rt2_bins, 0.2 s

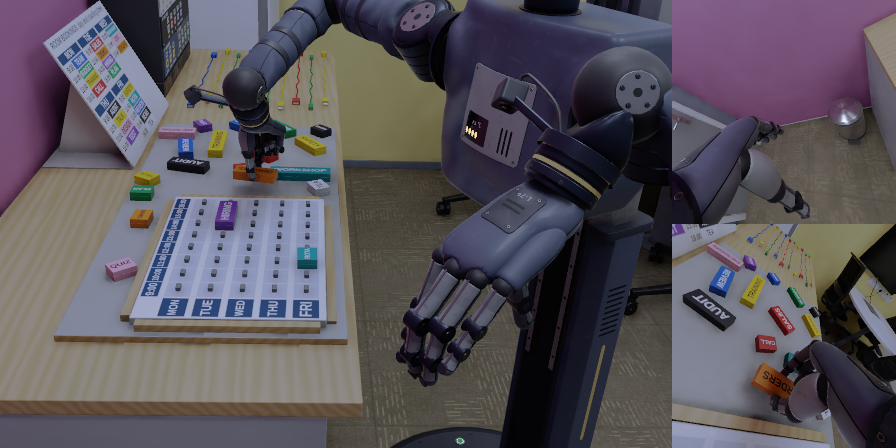R 267 -495 58, 0 0 -100, -65 -76 0, 15, tips 15 26 124, 15 68 125, 7 43 68, -10 40 61, -21 40 55. L 440 360 277, 0 0 -100, -100 0 0, 96, tips 15 12 123, 21 -106 124, 4 -106 125, -13 -107 122, -28 -104 102. Base. Camera 790 743 638, -44 -77 -46, -88 48 3

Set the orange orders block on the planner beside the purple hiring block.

0 132 137 139 128 128 98 255 128 128 128 128 128 128 128 128 126 128 128 127 128 128 127 128 128 128 128 128 128 0 128 128 128 128 128 128 128 128 128 128 128 128 128 128 128 128 128 128
